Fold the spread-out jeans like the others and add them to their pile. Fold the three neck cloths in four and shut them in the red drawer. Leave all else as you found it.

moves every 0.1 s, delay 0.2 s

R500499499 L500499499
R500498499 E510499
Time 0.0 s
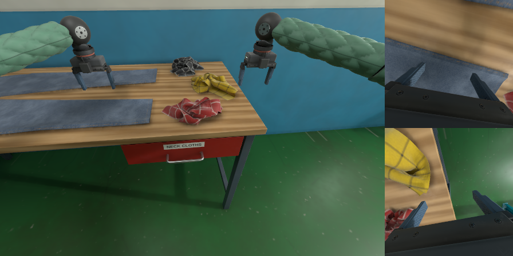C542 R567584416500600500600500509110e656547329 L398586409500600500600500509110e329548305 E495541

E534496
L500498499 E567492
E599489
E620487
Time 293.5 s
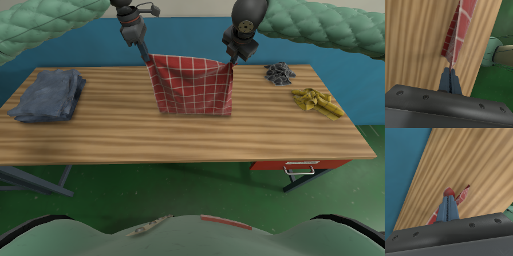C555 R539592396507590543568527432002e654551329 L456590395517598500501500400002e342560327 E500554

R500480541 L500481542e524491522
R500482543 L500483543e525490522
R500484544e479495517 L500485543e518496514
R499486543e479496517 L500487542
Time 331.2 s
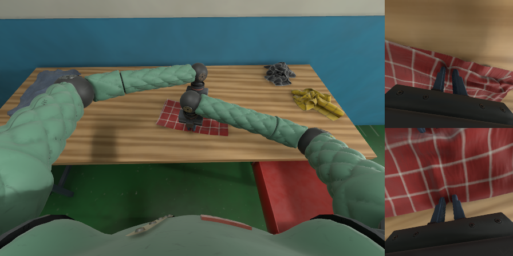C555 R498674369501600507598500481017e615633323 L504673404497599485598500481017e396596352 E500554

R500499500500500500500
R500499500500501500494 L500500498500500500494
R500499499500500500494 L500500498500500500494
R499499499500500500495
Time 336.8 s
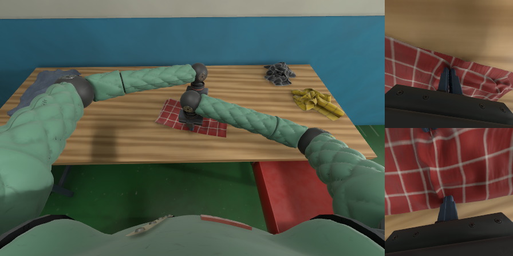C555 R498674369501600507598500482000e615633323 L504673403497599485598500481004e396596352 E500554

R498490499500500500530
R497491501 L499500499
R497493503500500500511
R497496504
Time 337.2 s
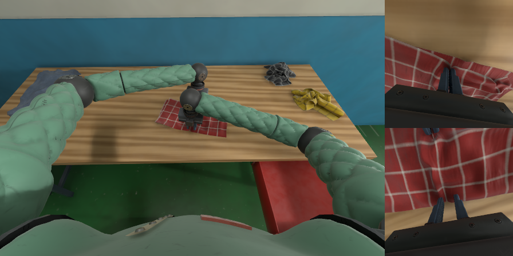C555 R498671369501600507598500482033e614632324 L504673403497599485598500481004e396596352 E500554

R497499504
R497503503
R498504502
R499503501
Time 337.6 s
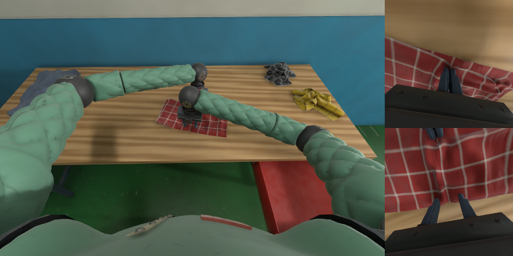C555 R496669371501600507598500482044e613632325 L504673404497599484598500481004e396596352 E500554

hold
hold
hold
R500503499
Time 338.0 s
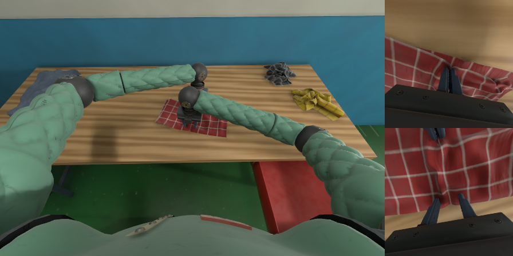C555 R496671372501600507598500482044e612632325 L504673403497599484598500481004e396596352 E500554

R500507499
R500506499
R499504499
R499502499
R500501499500500500497
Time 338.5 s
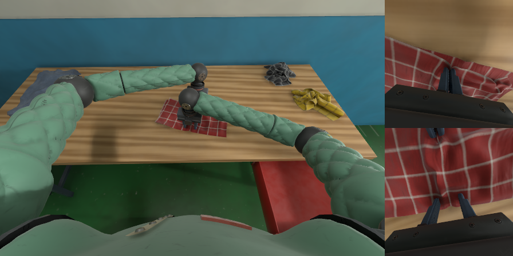C555 R496674372501600507598500482044e612633324 L504673404497599484598500481004e396596352 E500554

R500501499500500500490
R499501499500500500494
hold
hold
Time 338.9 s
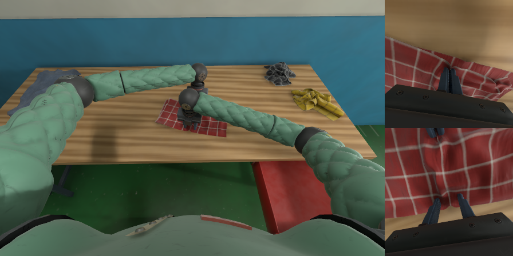C555 R496674372501600507598500482035e612633324 L504674404497599484598500481004e396596352 E500554

R500501499
R500501499501500500495
hold
hold
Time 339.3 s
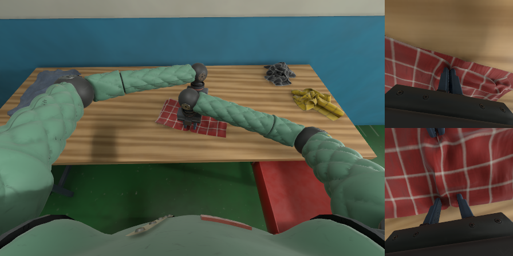C555 R496674372501600507598500482038e612633324 L504673404497599484598500481004e396596352 E500554

hold
R500501499500500500494
hold
R500501499500500500495
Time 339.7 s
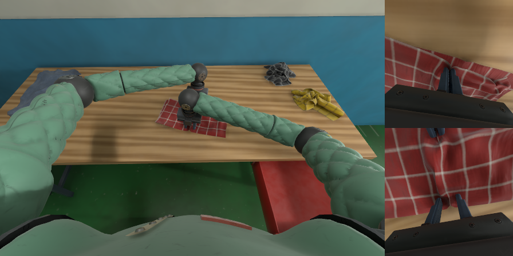C555 R496674372501600507598500482034e612633324 L504673404497599484598500481004e396596352 E500554

hold
R500501499500500500494
hold
R500501499500500500494
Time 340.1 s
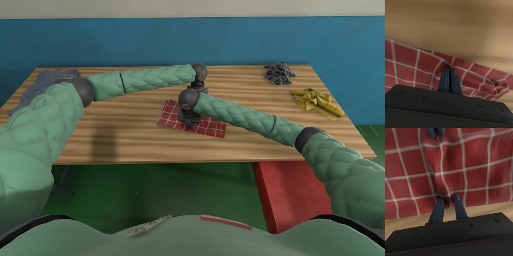C555 R496674372501600507598500482018e612633324 L504673404497599484598500481004e396596352 E500554

hold
R499501499500500500494
R499501499500500500494e499498502
R500501499500500500495
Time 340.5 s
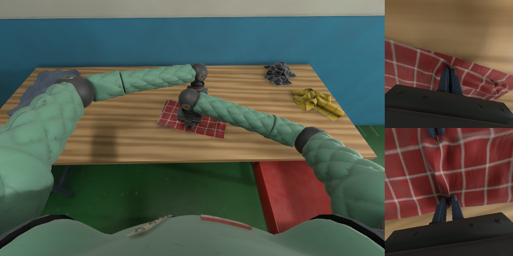C555 R496674372501600507598500482005e612633324 L504673404497599484598500481004e396596352 E500554

hold
hold
hold
hold
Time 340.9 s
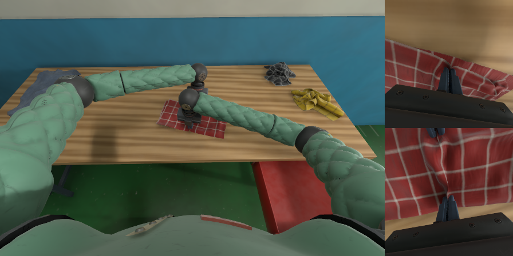C555 R496674372501600507598500482002e613633325 L504674404497599484598500481004e396596352 E500554

hold
R500496499 L500495499
R500490499 L500489499
R500481499 L500482498500500500495
R499475498 L500477498e501490504
R499472498 L499473499
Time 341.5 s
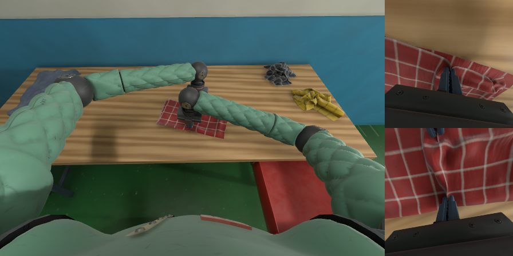C555 R496671372501600507598500482002e613632325 L504671403497599484598500481003e396595352 E500554

R500471498 L499472499
R500471499e500483513 L500472499
R499470499e504471520 L500471500
R500470499e505468521 L500471499
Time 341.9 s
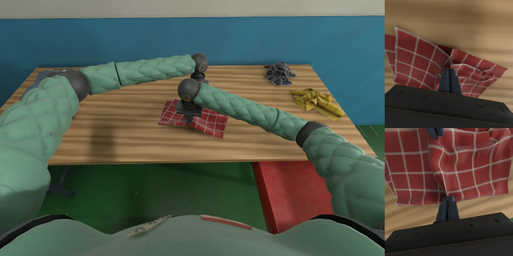C555 R496660371501600507598500482002e613629328 L504660403497599484598500481002e394590354 E500554

R500469498e505466520 L500470498
R501468498499501500500e505466518 L500468499500501500500
R502466498499502500500e506462519 L501466498
R502466496499502500500e507465516 L502467496500502500500
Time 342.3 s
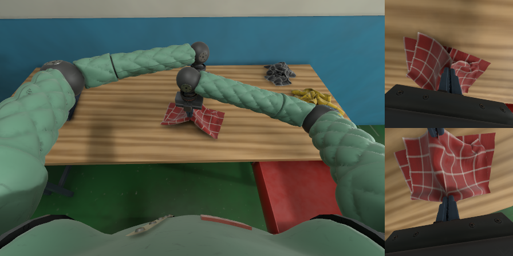C555 R496647371501600507598500482002e615616336 L504647403497599484598500481002e393585355 E500554

R503464496498502500500e506461516 L504464497
R504463496e505467512 L504463497500502500500
R504463497499502501500e505468510 L504463496
R503470496499502501500e506469508 L503469496500501500500
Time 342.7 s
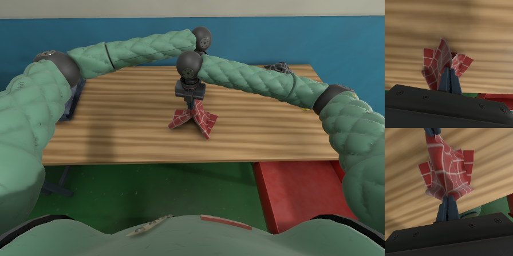C555 R498632370501600505598500479002e618599343 L505633402497599485598500479002e393577356 E500554

R502478497499501500500e504477506 L503477497500501500500
R501488498e500491503 L501488498
hold
hold
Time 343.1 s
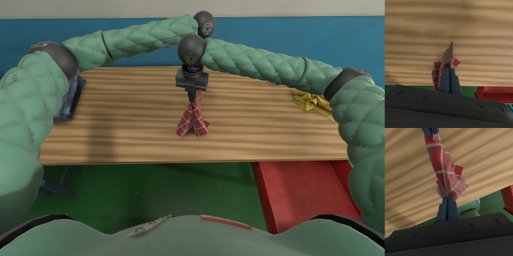C555 R499621369500600504597501477002e620586347 L507621401497599485597500477002e393571358 E500554

hold
hold
hold
hold
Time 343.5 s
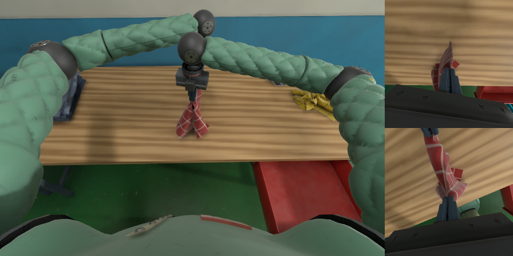C555 R499620369501600504597500477002e621585347 L507621401497599485597500477002e393571358 E500554

R499499499 L500499498
hold
hold
hold
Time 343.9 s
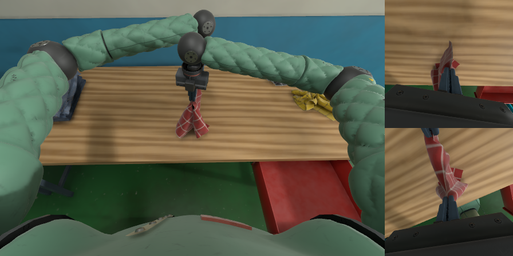C555 R499620369501600504597500477002e621585347 L507621401497599485597500477002e393571358 E500554

hold
hold
hold
hold
R499498499500500500510
R499498499500500500508
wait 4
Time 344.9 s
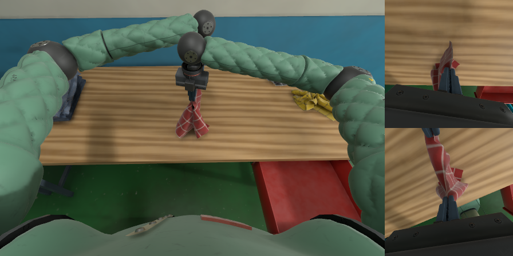C555 R499620369500600504597500477002e620585347 L507621401497599485597500477002e393571358 E500554

hold
hold
R500498498500499500514 L499497499
R501496498500498502500 L499495499500501499500
